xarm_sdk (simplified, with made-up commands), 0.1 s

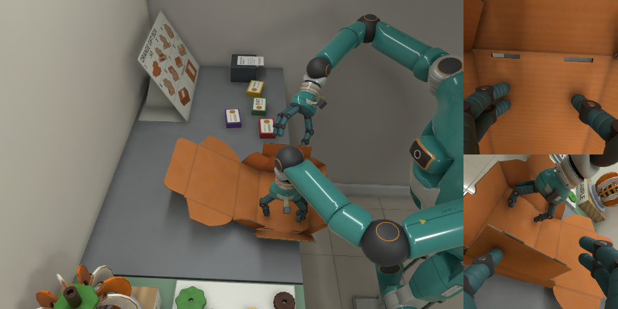R 504 -102 164, 34 72 -61, 72 21 65, 95, tips 0 -56 145, 12 55 147, -12 56 147. L 524 70 19, -3 -8 -100, 100 -6 -2, 75, tips 0 47 145, 12 -45 146, -12 -46 147. Base. Camera 639 808 920, 4 -74 -67, -100 -5 0
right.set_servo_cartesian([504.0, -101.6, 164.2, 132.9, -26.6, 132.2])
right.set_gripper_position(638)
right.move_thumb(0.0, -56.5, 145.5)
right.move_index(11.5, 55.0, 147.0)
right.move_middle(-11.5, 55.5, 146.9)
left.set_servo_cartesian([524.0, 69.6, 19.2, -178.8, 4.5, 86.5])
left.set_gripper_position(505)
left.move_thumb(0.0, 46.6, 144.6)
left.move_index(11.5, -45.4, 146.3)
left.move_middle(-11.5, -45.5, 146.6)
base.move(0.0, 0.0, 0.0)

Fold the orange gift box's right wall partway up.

right.set_servo_cartesian([505.8, -77.5, 154.3, 132.8, -26.9, 132.0])
right.move_thumb(0.0, -56.0, 145.5)
right.move_index(11.5, 55.0, 146.9)
right.move_middle(-11.5, 55.9, 146.9)
left.set_servo_cartesian([524.8, 69.8, 6.2, -180.0, 5.0, 86.6])
left.set_gripper_position(407)
left.move_thumb(0.0, 44.6, 145.6)
left.move_index(11.5, -37.0, 148.5)
left.move_middle(-11.5, -45.4, 147.1)
base.move(-0.1, 0.0, 0.0)
